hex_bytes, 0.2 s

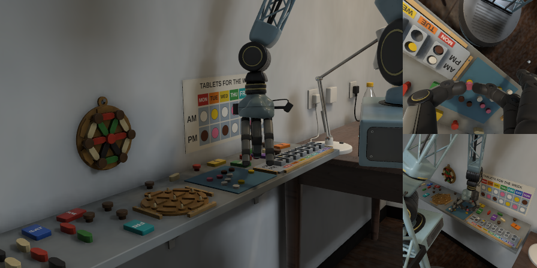R 147 289 1125, -1 99 -13, -11 -13 -99, 10, tips 0 -19 158, 30 106 170, 0 15 160, -30 107 171. Camera 340, -1 19 98, 100 4 0

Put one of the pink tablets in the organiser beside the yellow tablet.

9756897BF800800800FFF800800800800800800800800800800800800
